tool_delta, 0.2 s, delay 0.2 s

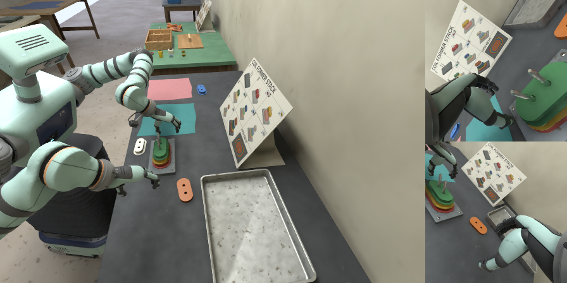R -191 451 313, -3 99 13, 92 -2 40, 64, tips 13 1 104, 18 77 106, 3 78 105. L -176 519 632, -2 99 17, -98 1 -17, 57, tips 13 -4 104, 18 -75 105, 3 -74 105. Base. Camera 1403, 0 67 74, 100 0 0

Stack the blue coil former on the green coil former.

R500500500500500500501t500500500i500501500m500500500 L410462520500504499495t500498500i500501500m500501500 B500500500
